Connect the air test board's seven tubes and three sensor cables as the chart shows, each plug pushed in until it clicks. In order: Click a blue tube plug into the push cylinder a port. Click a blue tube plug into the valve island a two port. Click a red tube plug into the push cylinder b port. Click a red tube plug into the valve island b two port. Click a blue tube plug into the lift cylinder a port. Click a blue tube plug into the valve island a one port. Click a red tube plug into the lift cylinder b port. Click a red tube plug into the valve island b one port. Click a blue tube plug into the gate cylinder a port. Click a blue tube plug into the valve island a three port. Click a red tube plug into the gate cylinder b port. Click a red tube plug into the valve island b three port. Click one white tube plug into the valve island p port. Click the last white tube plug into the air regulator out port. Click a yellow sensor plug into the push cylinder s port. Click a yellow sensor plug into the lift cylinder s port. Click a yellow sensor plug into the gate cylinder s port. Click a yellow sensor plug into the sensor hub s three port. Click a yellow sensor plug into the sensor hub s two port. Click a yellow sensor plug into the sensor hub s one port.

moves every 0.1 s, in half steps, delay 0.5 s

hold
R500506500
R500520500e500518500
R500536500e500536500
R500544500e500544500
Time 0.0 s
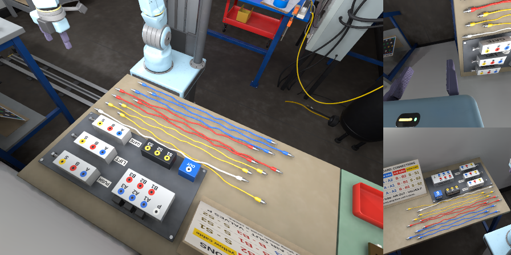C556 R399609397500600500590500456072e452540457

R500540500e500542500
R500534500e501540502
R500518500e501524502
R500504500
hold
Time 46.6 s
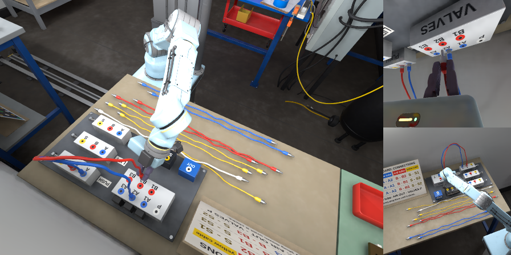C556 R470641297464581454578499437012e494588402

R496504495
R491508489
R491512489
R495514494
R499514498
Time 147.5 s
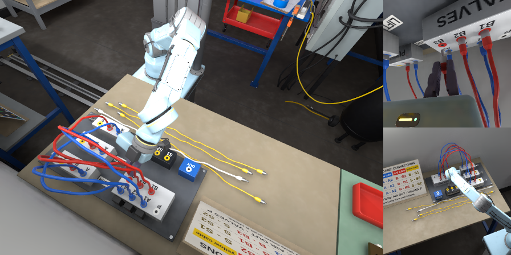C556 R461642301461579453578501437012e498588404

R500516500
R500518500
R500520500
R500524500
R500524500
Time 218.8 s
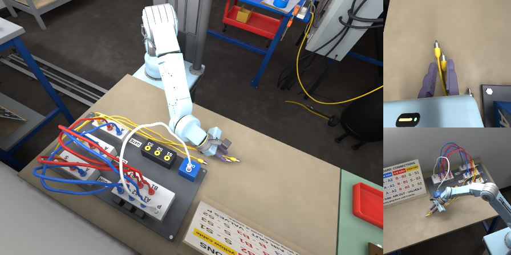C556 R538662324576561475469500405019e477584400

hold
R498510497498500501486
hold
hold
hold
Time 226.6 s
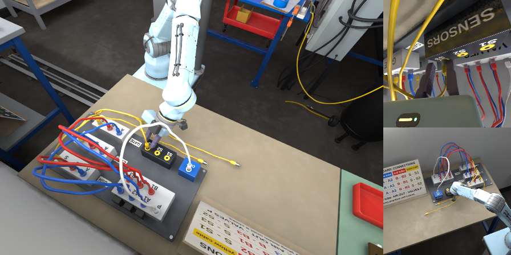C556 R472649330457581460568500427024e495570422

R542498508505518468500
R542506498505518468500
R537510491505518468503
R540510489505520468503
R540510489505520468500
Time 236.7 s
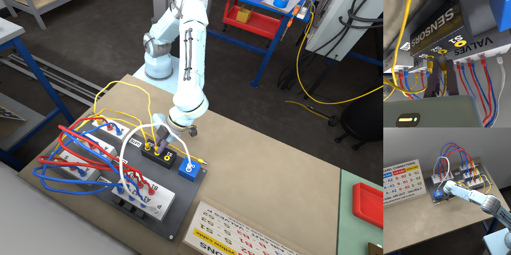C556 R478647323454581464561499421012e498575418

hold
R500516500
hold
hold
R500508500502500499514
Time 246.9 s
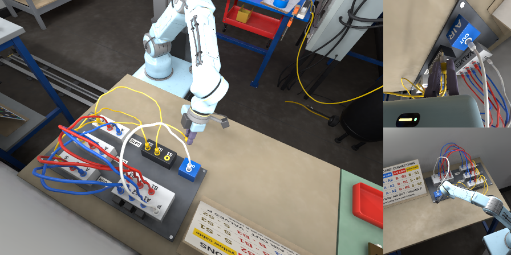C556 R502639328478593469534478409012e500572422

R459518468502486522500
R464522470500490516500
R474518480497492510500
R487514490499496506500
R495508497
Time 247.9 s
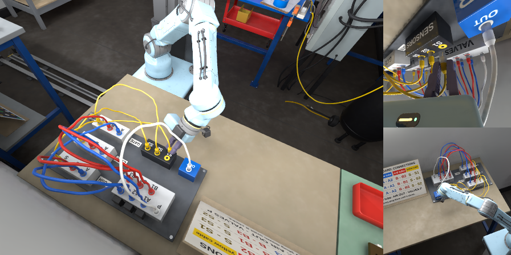C556 R489642320453580462562499421012e504578418

hold
R495504497
R489508493
R489510493
R495510497
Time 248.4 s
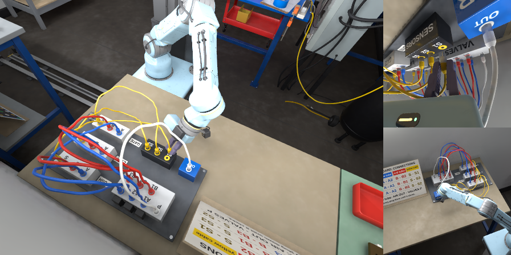C556 R489643320453580462561499421012e505579417

R499510498
R500512500
R500514500
R500514500
R500514500
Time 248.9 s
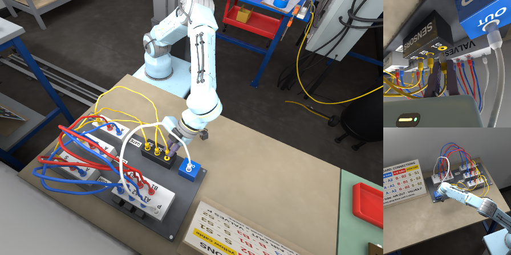C556 R487645319453580462561499421012e504579416

R500518500
R500522500
R500524500
R500520500
hold
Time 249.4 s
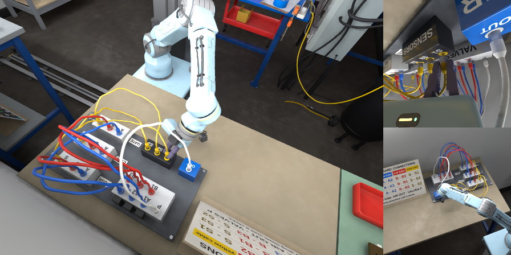C556 R487647319453580462561499421012e505580415

hold
R500508500502500499514
R498502501500500500509
R498498501
hold
R501494502
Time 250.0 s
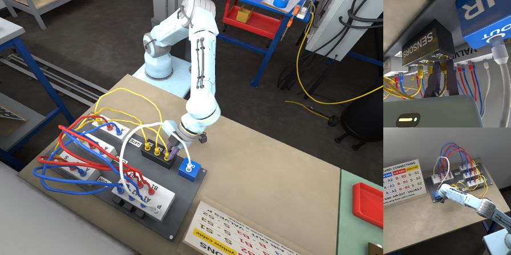C556 R487649319453579461562499421012e505581415

R507492505500500500503
R518486513
R529482520500500500509
R541470532
R549460543500500500511
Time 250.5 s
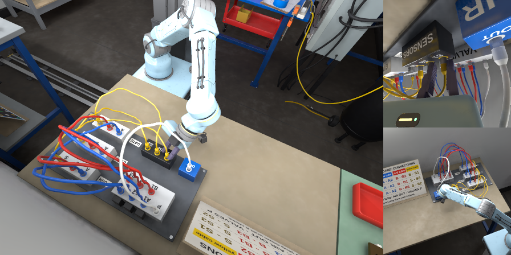C556 R487649319453579461562499421021e506581415

R557452552
R560448557500500500514
R560446560
R560444562502500499513
R560444562
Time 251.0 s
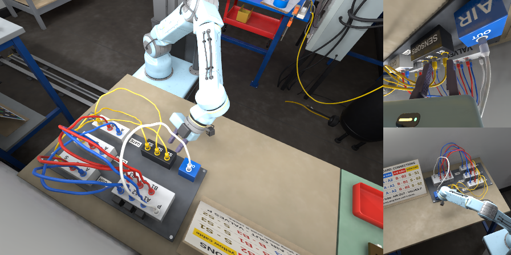C556 R495643325453579461562498421032e508578420

R557444559
R552450553
R545458544
R532470531
R521482519
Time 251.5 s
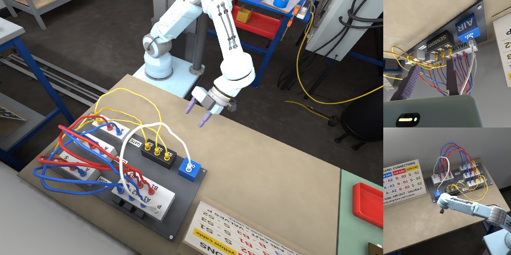C556 R510630339453579461562498421057e510570435

R509492508
hold
hold
hold
hold
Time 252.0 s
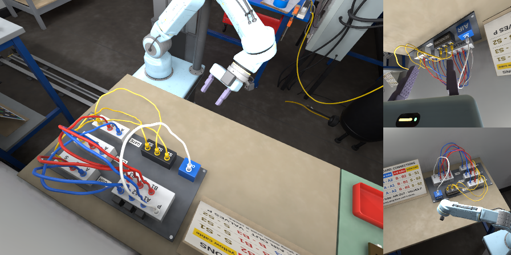C556 R523617353453580461562498421060e511566445

hold
hold
hold
hold
hold
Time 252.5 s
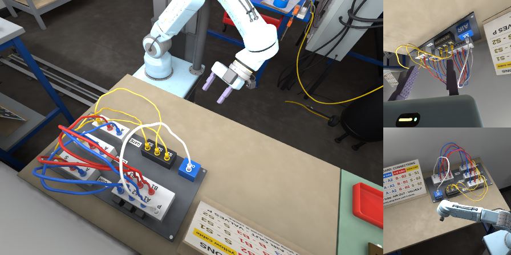C556 R524617353453580461562498421060e511566445

hold
hold
hold
hold
hold
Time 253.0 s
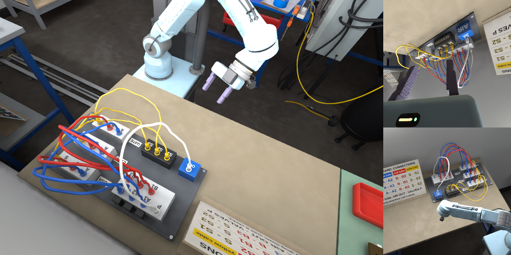C556 R524617353453580461562498421060e511566445

done
